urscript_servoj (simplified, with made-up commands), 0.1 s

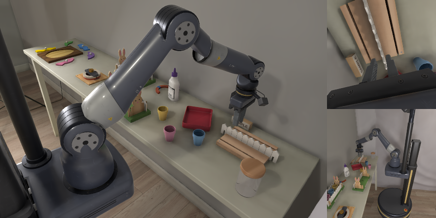R joints 11 53 61 0 66 71, 622 -109 943, 1 0 -100, -99 -14 -1, 24. Torso joints 534. Base. Camera -64 -529 1501, 50 66 -56, 81 -59 2
servoj([0.1919, 0.9312, 1.0561, -0.0005, 1.1450, 1.2343])
rq_move(199)
set_torso([0.534])
set_base([0.000, 0.000, 0.0000])

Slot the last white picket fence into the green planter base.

servoj([0.2058, 0.9454, 1.0417, -0.0001, 1.1453, 1.2204])
